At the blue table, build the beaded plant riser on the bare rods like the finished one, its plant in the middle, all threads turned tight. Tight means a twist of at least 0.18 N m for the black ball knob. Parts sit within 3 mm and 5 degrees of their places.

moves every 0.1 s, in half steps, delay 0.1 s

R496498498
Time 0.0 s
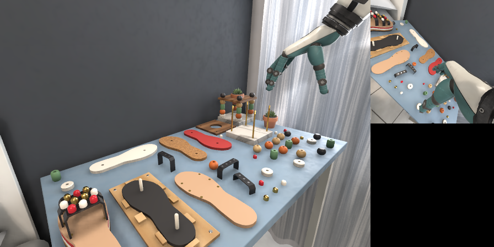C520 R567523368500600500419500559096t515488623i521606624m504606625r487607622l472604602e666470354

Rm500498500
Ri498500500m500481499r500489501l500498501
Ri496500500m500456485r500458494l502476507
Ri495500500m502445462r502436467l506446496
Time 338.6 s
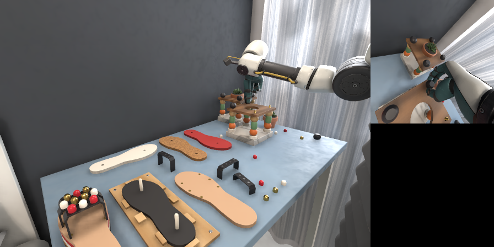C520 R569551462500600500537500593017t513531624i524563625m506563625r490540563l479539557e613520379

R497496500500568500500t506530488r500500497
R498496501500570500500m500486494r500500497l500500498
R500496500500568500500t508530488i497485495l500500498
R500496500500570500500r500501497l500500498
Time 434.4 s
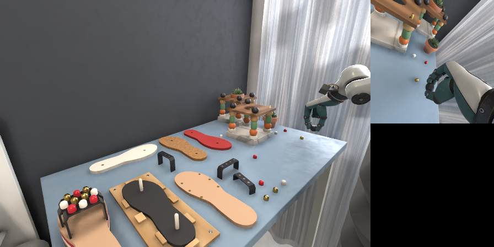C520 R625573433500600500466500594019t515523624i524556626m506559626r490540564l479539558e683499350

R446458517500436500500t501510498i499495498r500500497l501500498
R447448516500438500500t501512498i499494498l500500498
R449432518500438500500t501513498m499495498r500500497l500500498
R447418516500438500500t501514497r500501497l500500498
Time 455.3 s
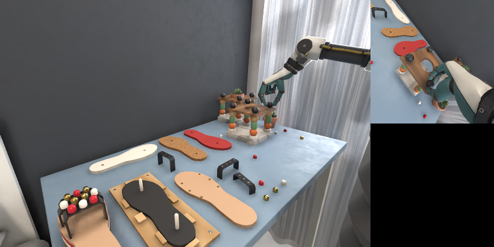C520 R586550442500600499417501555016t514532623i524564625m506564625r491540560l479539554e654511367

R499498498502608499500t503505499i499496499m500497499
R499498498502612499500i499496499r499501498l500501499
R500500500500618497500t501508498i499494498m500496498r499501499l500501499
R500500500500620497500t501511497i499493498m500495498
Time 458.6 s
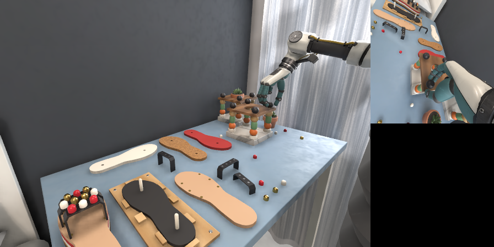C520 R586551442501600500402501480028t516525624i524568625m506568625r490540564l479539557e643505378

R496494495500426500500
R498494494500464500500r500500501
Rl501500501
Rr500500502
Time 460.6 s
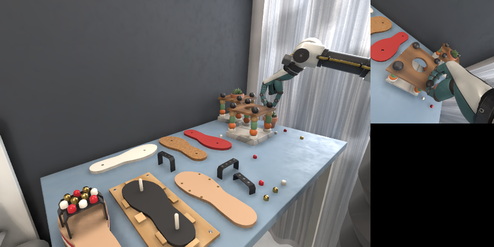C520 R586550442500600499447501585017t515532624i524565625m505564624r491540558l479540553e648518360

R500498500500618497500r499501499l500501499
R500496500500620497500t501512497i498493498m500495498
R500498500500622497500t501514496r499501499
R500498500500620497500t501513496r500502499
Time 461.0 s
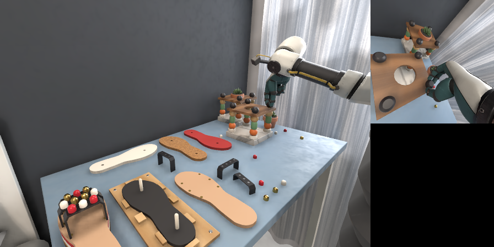C520 R586550442499600500527501596018t516530624i524564625m506563625r490541557l478541551e622526354

R502496499499620498500i499494498m500496499
R502496499500596497500
R502496499500548497500
hold
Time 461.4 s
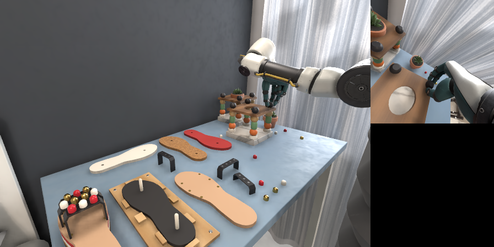C520 R585550442500600500588500548018t515530624i524563625m506563624r490543556l478542551e603519361

hold
R503496498501496502500t502511497i499496499m500497499
R503496498501486502500t500504499i500499499m500499499
R502496499500448500500t500499500i500501500m500501500
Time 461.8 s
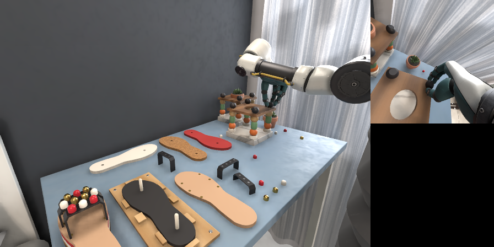C520 R585550442500600500591500542018t515530624i524564625m506563625r490543556l478542551e601518362

R502498499500406500500t499497500i500503500m500504500
R503498498501382502500
R503496498501378502500
R499494498501378502500i500499500
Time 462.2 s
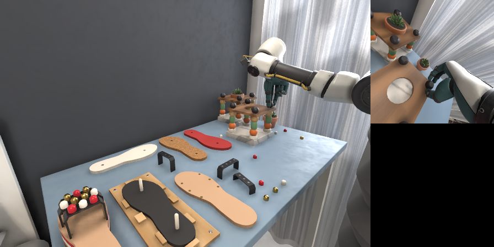C520 R586550442500600499564500577024t515527624i524566625m506565625r490543556l478542551e613524356

R497494500501378502500i500499500
R496496498501382502500t500499500i500500501r500499502l500499501
R498496497501386502500i500501500r500498502
R496494495500392503500r500499502l500500501
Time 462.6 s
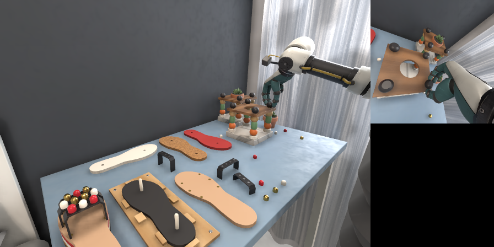C520 R586551442501600499475501597025t515526624i524567625m506567625r490543556l478541551e638523356

R496494495500396503500l501500502
R498494497500400503500
R498494497500402503500i500498500
R496494498500406503500
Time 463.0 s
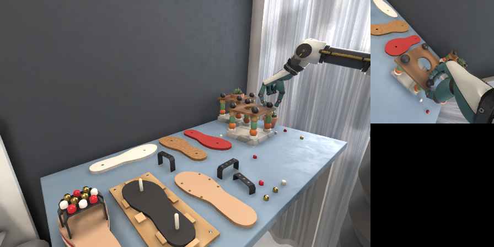C520 R586551442502600500416502555027t515526624i524568625m506567625r490542558l479541553e654511366

R496494498500404503500
R498494497500400503500i499497499
R498494497500398503500
R499496498498396501500
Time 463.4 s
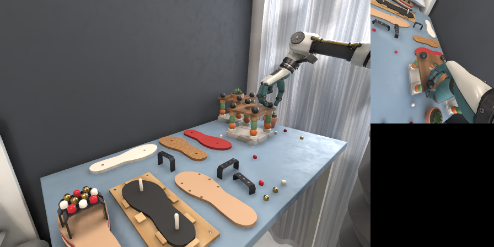C520 R586550442501600500400501499026t515526624i524567625m506567625r490542558l479541554e646506377

R498496497500406500500
R498494497500440500500i500499500
R499494496
Ri500502500m500501500r500500502l500500502
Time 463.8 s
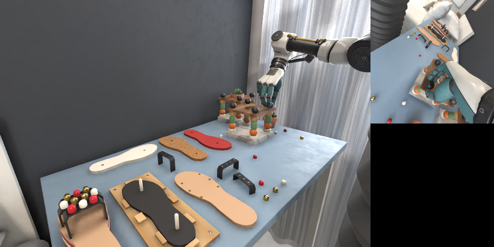C520 R586551442499600500422500437026t515526624i523566625m506567625r490542558l479541554e625501385

Ri500502501r500500503
Rt500501500m500500501r500498506l500498506
R500496497500502500500t501505500i500497501m500496501r500498506
R498496497500506500500i500496500
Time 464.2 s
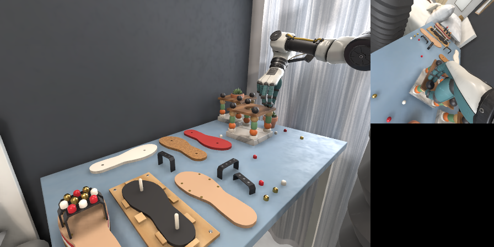C520 R586550442500600500426500433027t514526624i523568625m506568625r490541562l478540556e625501386

R500498497502532499500t501506499i500496499m500498499r500500501l501500500
R500498497502572499500t501516495i499492497m500493496r500501498l501501498
R502496496500598500500t502523492i499489496m500491495r500500497
R502496496500604500500t503523492i498488496m500490496r500500497l501500497
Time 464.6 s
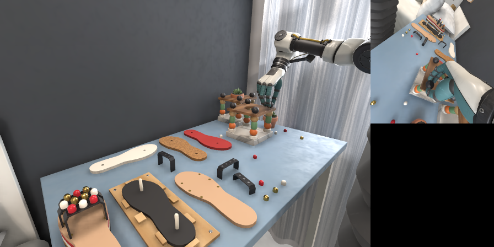C520 R586550442501600500416501446020t515529624i524564625m506565625r490540566l479539560e633504382

R500496497501602502500t504524491i498487496m500489496r500500497l500500497
R500496497501596502500t504522492r500500497
R499496498501594502500t504521492i498488496r500500497l500500498
R499498498500596500500t504518494i498489497m499490497r500500497l500501498
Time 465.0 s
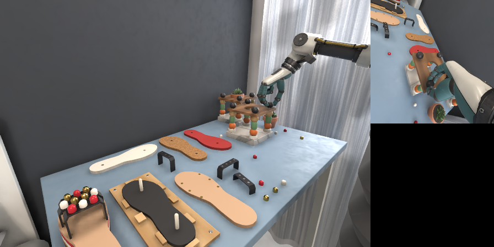C520 R586550442501600500402501522017t514532623i524564625m506565625r490540561l479540556e653507372

R499498498502598499500t504515495i498490497m499492497l500501498
R499498498502600499500t503514495i498491497m500493497r500501497l500501498
R499498498502606499500t502511497i498493498m500495498l500501498
R500498500502614499500t502509497m500496498l500501498
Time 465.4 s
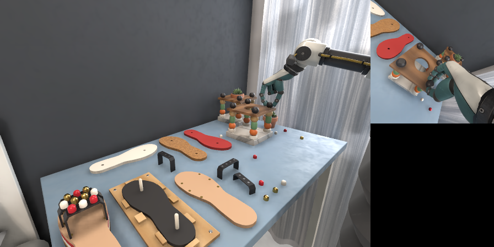C520 R586550442500600500438500578017t515532624i524564625m506564625r490540558l478541553e650516362

R500498500500618497500t502511497i498492498r499501499
R500498500499620498500t501513496m500495498
R500498500500620497500t501516495i498491497r499502499
R502498499500620497500m500495498
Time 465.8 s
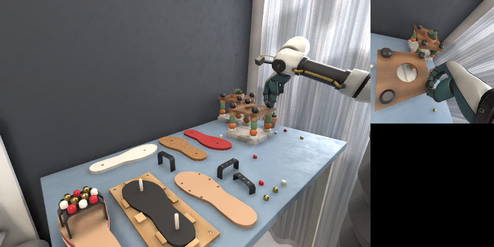C520 R586550442499600499515501599018t516531624i524564625m506563624r490542556l478542551e626525354

R502498499500620497500
R502496499500616497500i499491497
R503496498500578497500
R503496498500532497500t502518494i499491497m500495498
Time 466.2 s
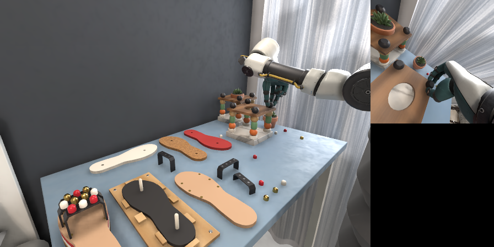C520 R585550442499600500578501563017t516531624i523564625m506563624r490543556l478542551e604520360

R503496498500506500500t502519494i498491497m500494498
hold
hold
R503496498500496500500t501511497i499495499m500497499
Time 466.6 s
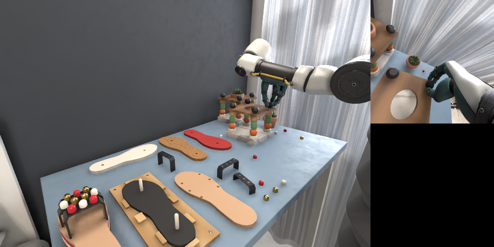C520 R585550442500600500591500542017t515531624i524563625m506563624r490543556l478542551e601518362

R503496498500486500500t500501500i500499500m500500499
R503498498500446500500t500498500i500502500m500502500
R503498498501406502500t500498500i500503500m500503500
R503498498501384502500
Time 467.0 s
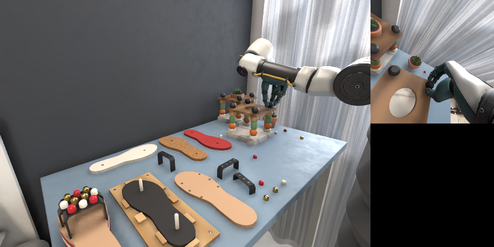C520 R585550442500600499588500548019t515529624i524564625m506563624r490543556l478542551e604520360

R502496499503378500500
R500494500503376500500i500499500
R499494498501374502500t499501499i500499500
R498494497501380502500
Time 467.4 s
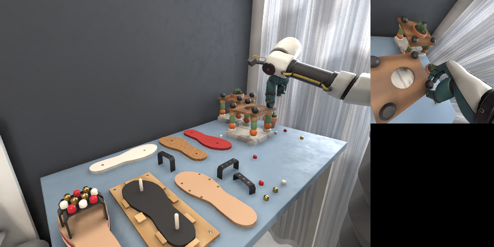C520 R586551442501600499517501598024t516527624i524567625m506566624r490543556l478542551e625525354

R495494496501384502500
R495494496501388504500
R495492496501392504500i500499499
R496492495501398504500
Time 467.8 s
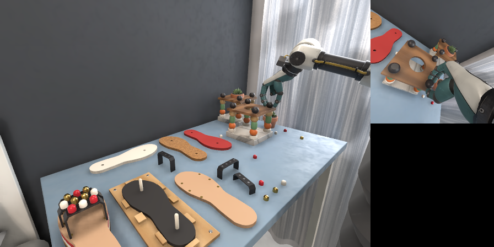C520 R586551442502600499449502586023t515528623i524567625m506566624r490543556l478542551e649517361

R496492495502402503500i500498499
R495490496502404503500i500497499
R496492495500402503500m500499500
R496492495500398503500
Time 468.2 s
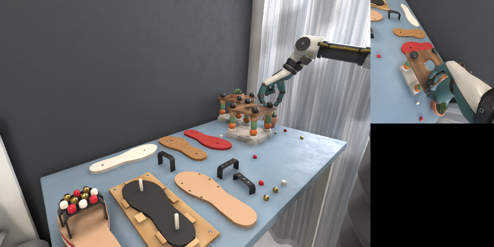C520 R586551442501600500403501526024t515528623i524568625m506566624r490543556l478542551e653508372

R496494495500396503500i499497500
R498494497501394502500
R498494497500404500500m500498499
R499494496500440500500
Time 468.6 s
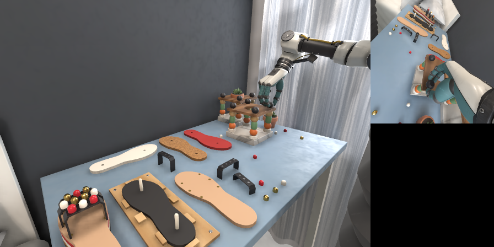C520 R586551442500600500407500464023t515528623i524566625m506566625r490543556l478542551e634504382

R501496494500476500500
Ri500501500m500501500
R502496496
Rt500498501i500501501m501503502r500499502l500499502
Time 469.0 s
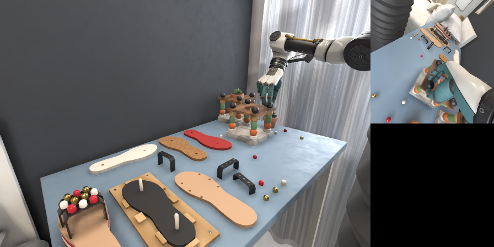C520 R586551442500600500426500433022t515528623i524565625m506565624r490543556l478542551e625501385

R498496497500502500500t500502501i500498501r500497510l501497508
R498496497500506500500
R500496497500532500500t501510498i499495499m500494498l501499505
R503498498500572500500t503526491i498488496m499486495r500501499l500501499
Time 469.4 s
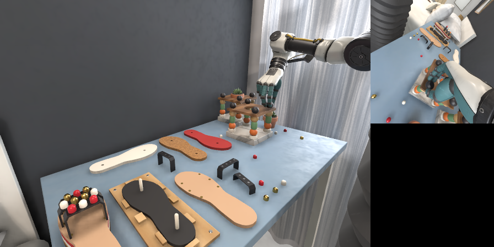C520 R586550442500600500425500434023t515528624i524564626m506568626r490540564l479539558e625501385

R502498496500598500500t503526490i498487495m499486494r500500497l501500497
R502496496500604500500t504525491i498485495m499488496l501501497
R500496497500602500500r500500497l501501498
R500496497500598500500t505523491l501501498
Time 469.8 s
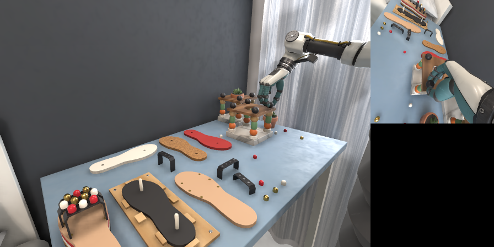C520 R586551442501600500401501487017t514532623i524564625m506564624r490540563l479539556e645506377

R499498498503594500500t504519493i498489496m500490496r500500497l500500498
R499498498503596500500t503512497i498492498m501494498r500501497l500500498
R499498498502598499500t502509497i498494498m501496498l500500498
R499498498500600500500t502507498i499495499m501497499r500501497l500501498
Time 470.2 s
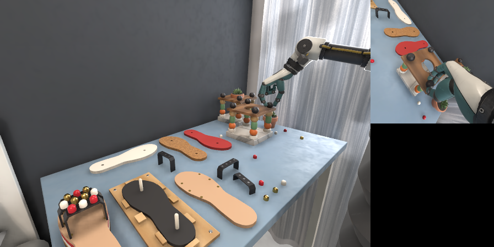C520 R586550442500600500415500552017t514532624i524564625m506563625r490540559l479540554e655511367

R499498498502604499500t502506499i499495499m500498499r500501498
R499498498500610497500t502507498i499494498m500497499l500501499
R499498498500614497500t501510498i498492498m500496499r500501499l500501499
R500498500499616498500t501509498i498493498r500501499
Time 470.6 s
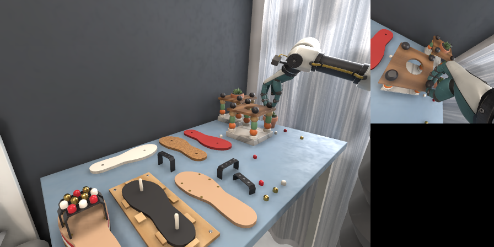C520 R586550442499600500472500596019t515530624i524564626m506564625r490542557l478541552e640522356

R502498499500620497500t501510497
R502498499500620497500t501509497i499495498m500497499r500501499
R500498497500620497500t501508498m500499500
R500498497500618497500t501509498m500498499
